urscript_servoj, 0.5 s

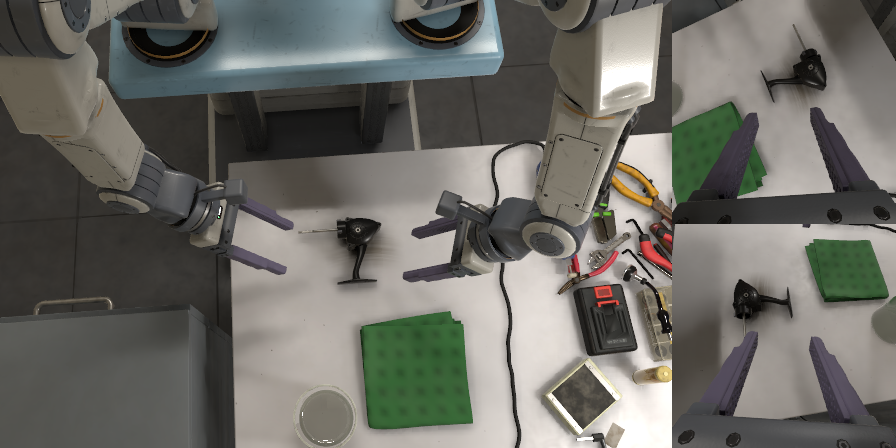R joints 7 35 145 99 42 -5, 571 -58 116, 17 65 -74, 98 -20 5, 56. L joints 13 36 124 45 44 19, 598 136 115, -11 -52 -84, -95 30 -7, 56. Torso joints 680. Camera 818 4 980, -30 2 -95, 8 100 0
servoj([0.1190, 0.6141, 2.5358, 1.7202, 0.7347, -0.0894]) # right
rq_move(76) # right
servoj([0.2238, 0.6341, 2.1712, 0.7847, 0.7612, 0.3265]) # left
rq_move(76) # left
set_torso([0.680])

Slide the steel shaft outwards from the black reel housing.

servoj([0.0148, 0.7591, 2.5424, 1.7753, 0.6530, -0.2698]) # right
servoj([0.2110, 0.8175, 2.1646, 1.1185, 0.7052, 0.2295]) # left
